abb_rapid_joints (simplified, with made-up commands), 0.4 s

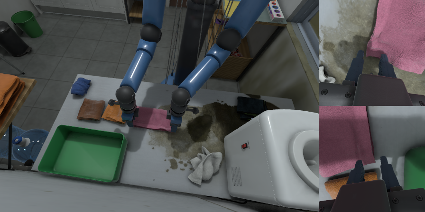R joints 10 17 69 1 -78 -101, 561 -294 801, 14 0 -99, 99 2 14, 34. L joints -34 28 51 -8 -67 -53, 556 -67 800, 24 0 -97, -97 -2 -24, 32. Torso joints 753. Base. Camera 823 -121 1540, -45 -5 -89, -15 99 2
T_ROB_R: MoveAbsJ [9.8,17.1,69.0,1.1,-78.3,-101.0], v10, fine, tool0;
T_ROB_R: g_MoveTo 34.1;
T_ROB_L: MoveAbsJ [-33.9,28.0,51.0,-8.5,-67.5,-52.5], v10, fine, tool0;
T_ROB_L: g_MoveTo 32.0;
Set_torso [752.9];
Set_base [0.0,0.0,0.0];

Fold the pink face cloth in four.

T_ROB_R: MoveAbsJ [9.8,16.8,71.4,1.2,-80.4,-101.0], v30, fine, tool0;
T_ROB_L: MoveAbsJ [-34.0,27.3,54.2,-8.3,-70.0,-52.9], v40, fine, tool0;
Set_base [0.0,0.1,0.0];
